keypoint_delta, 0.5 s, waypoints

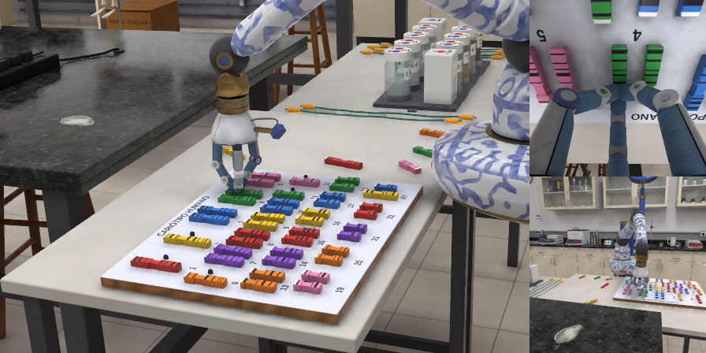R -85 612 1579, 0 100 1, -80 0 -60, 0, tips 0 -5 142, 5 4 143, -6 4 144. Base. Camera 1506, -2 35 93, 100 5 0

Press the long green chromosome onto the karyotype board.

R498474498533499525469500476t500477504i520510503m481510502 B500500500
